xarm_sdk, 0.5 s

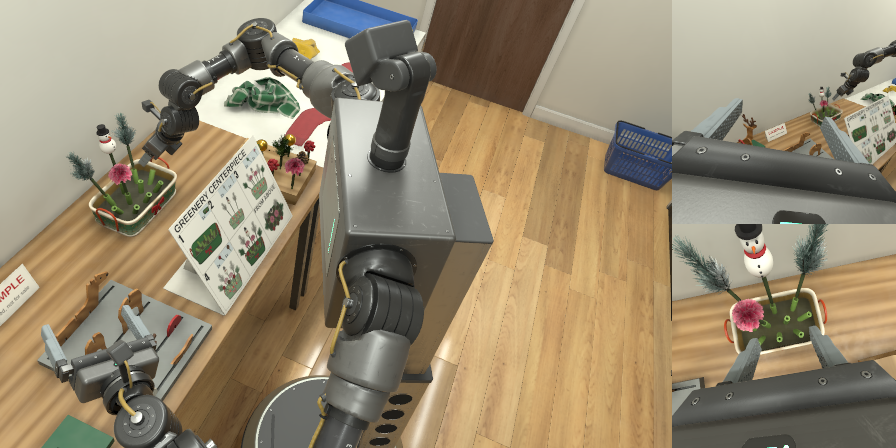R 568 -486 233, 46 -31 -83, -43 -90 9, 68. L 513 246 513, 57 -82 -7, -79 -53 -30, 110. Base. Camera 262 736 1295, -13 -68 -72, -99 5 14
right.set_servo_cartesian([568.2, -485.7, 232.7, 173.6, -33.0, -22.3])
right.set_gripper_position(529)
left.set_servo_cartesian([512.8, 245.7, 513.2, -102.8, -71.9, -132.8])
left.set_gripper_position(850)
base.move(0.0, 0.0, 0.0)

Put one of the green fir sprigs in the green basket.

right.set_servo_cartesian([460.5, -545.1, 266.4, 174.6, -35.4, -32.8])
right.set_gripper_position(552)
left.set_servo_cartesian([512.7, 245.6, 513.2, -102.9, -71.9, -132.7])
